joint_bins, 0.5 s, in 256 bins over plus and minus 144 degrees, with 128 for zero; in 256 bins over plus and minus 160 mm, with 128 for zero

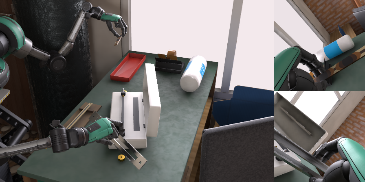R joints 54 57 -45 89 114 -29 -49, 645 -205 131, 44 42 -79, 57 54 61, 34, tips 15 21 124, 24 70 126, 5 70 125, -10 43 56, -22 42 51. L joints 42 30 32 104 38 -93 -19, 542 491 244, 38 0 -92, -92 -1 -38, 11, tips 14 -34 124, 23 -60 125, 6 -60 125, -10 -43 56, -22 -42 51. Torso joints 221. Base. Camera 854 -1092 847, -12 85 -50, 99 14 -1

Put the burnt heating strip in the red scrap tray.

128 128 128 128 128 128 128 51 128 128 128 128 128 128 128 128 128 128 128 128 128 128 128 125 130 130 112 131 137 116 0 129 128 128 128 128 128 128 128 128 128 128 128 128 128 128 128 128 128 128
